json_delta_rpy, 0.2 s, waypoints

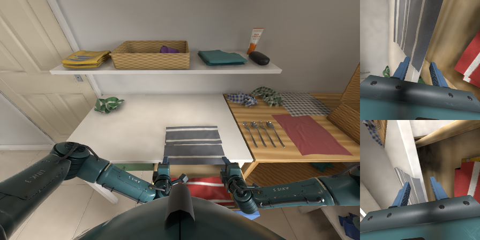R 421 -217 819, 86 0 -50, -50 -1 -86, 50. L 424 68 818, 87 2 -50, -49 -1 -87, 50. Base. Head 0 43. Camera 112 0 1404, 73 0 -68, 0 -100 0

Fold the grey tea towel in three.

{"right": {"position": {"x": 12.5, "y": -0.5, "z": -1.7}, "rotation": {"roll": 0.0, "pitch": -0.4, "yaw": 0.0}}, "left": {"position": {"x": 12.5, "y": 1.1, "z": -1.3}, "rotation": {"roll": -0.5, "pitch": -0.5, "yaw": 0.0}}, "base": {"forward": -0.2, "left": 0.0, "turn_left": 0.0}, "head": {"pan": 0.1, "tilt": -0.2}}
